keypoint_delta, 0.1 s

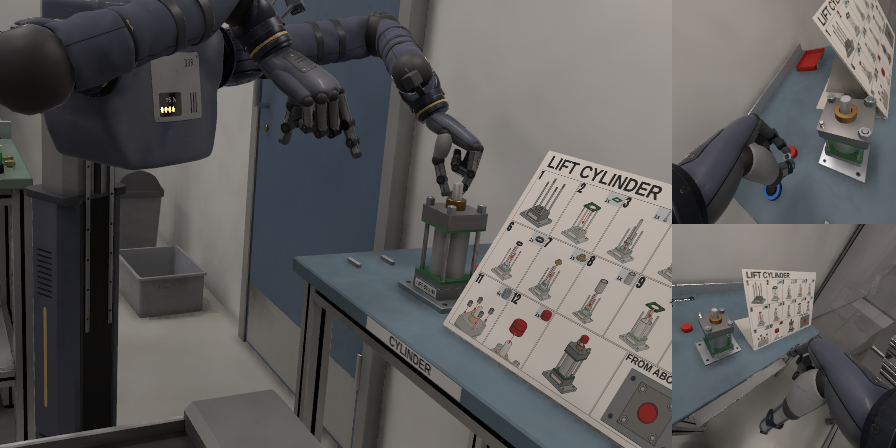R -7 172 1056, 14 97 22, 85 0 -53, 72, tips 15 -12 123, 15 106 124, 6 44 74, -10 40 66, -21 39 60. L 229 272 1299, -5 98 -20, -96 0 26, 1, tips 15 -35 124, 17 -57 126, 7 -45 63, -10 -43 56, -22 -42 51. Base. Camera 427, 2 26 97, 100 -9 0

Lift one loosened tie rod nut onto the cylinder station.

R500500500504501497496501501t500500500i500500500m500500501r500500500l500500501 L507534515494500508481500502t503484494i502517493m500500500r500500500l500500500 B500500500
